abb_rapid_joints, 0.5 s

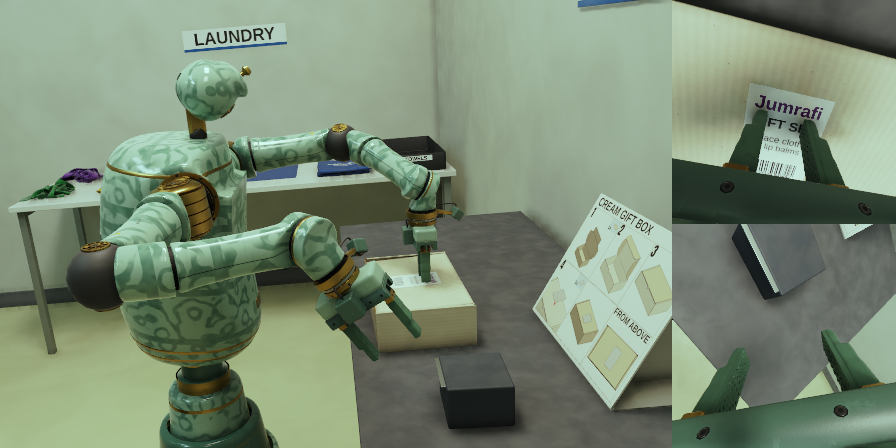R joints 102 104 -94 123 96 -69 -33, 418 -484 182, 57 0 -82, 80 -26 55, 71. L joints 104 3 -111 67 131 -88 86, 536 4 101, 0 0 -100, 0 -100 0, 33. Torso joints 335. Base. Camera 349 -1406 638, 0 96 -27, 100 -2 -8
T_ROB_R: MoveAbsJ [102.2,103.5,-94.5,122.8,95.8,-69.1,-33.0], vmax, fine, tool0;
T_ROB_R: g_MoveTo 71.1;
T_ROB_L: MoveAbsJ [103.9,3.5,-111.0,67.3,130.9,-88.0,86.3], vmax, fine, tool0;
T_ROB_L: g_MoveTo 33.2;
Set_torso [334.9];
Set_base [0.0,0.0,0.0];

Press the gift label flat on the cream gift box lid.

T_ROB_R: MoveAbsJ [102.3,103.5,-94.4,122.8,95.9,-69.2,-33.0], vmax, fine, tool0;
T_ROB_L: MoveAbsJ [104.5,4.6,-111.2,70.9,130.7,-87.2,88.2], vmax, fine, tool0;
Set_base [0.2,0.0,0.0];
